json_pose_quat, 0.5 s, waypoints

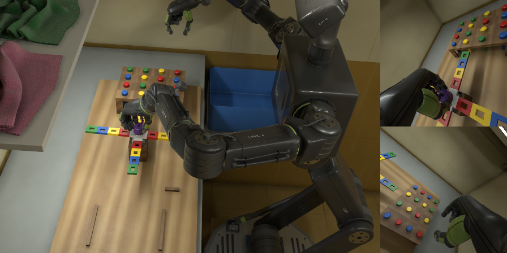R 421 -354 278, 0 0 -100, 100 0 0, 21, tips 15 21 125, 15 72 125, 6 43 74, -10 40 66, -21 39 59. L 517 5 141, 1 2 -100, -73 69 0, 24, tips 15 -30 123, 20 -68 125, 4 -69 125, -12 -63 121, -27 -64 110. Base. Camera 388 1103 1161, -2 -74 -67, -100 -3 6
{"right": {"position": [0.421, -0.354, 0.278], "rotation": [0.001, -0.707, -0.707, 0.001], "gripper": 0.021, "thumb": [0.015, 0.021, 0.125], "index": [0.015, 0.072, 0.125], "middle": [0.006, 0.043, 0.074], "ring": [-0.010, 0.040, 0.066], "little": [-0.021, 0.039, 0.059]}, "left": {"position": [0.517, 0.005, 0.141], "rotation": [0.010, -0.396, 0.918, 0.007], "gripper": 0.024, "thumb": [0.015, -0.030, 0.123], "index": [0.020, -0.068, 0.125], "middle": [0.004, -0.069, 0.125], "ring": [-0.012, -0.063, 0.121], "little": [-0.027, -0.064, 0.110]}, "base": [0.000, 0.000, 0.000]}

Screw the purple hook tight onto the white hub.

{"right": {"position": [0.420, -0.354, 0.278], "thumb": [0.015, 0.021, 0.124], "middle": [0.006, 0.043, 0.075], "ring": [-0.010, 0.040, 0.067], "little": [-0.020, 0.039, 0.060]}, "left": {"position": [0.516, 0.007, 0.138], "rotation": [0.001, 0.071, 0.997, 0.007], "gripper": 0.009, "thumb": [0.017, -0.053, 0.115], "index": [0.020, -0.052, 0.120], "middle": [0.005, -0.059, 0.122]}}
